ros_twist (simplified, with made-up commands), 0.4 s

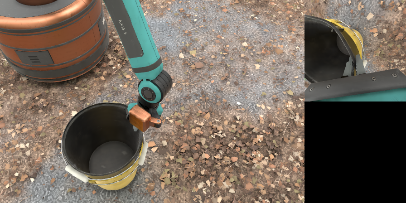R 869 -119 297, -12 -27 -96, 39 87 -30, 8. Camera 1209 -370 1067, -41 39 -82, 69 72 0

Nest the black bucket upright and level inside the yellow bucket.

twist: {linear: {x: 0.001, y: 0.000, z: 0.002}, angular: {x: 0.04, y: -0.02, z: 0.00}}
gripper: {position: 0.048}
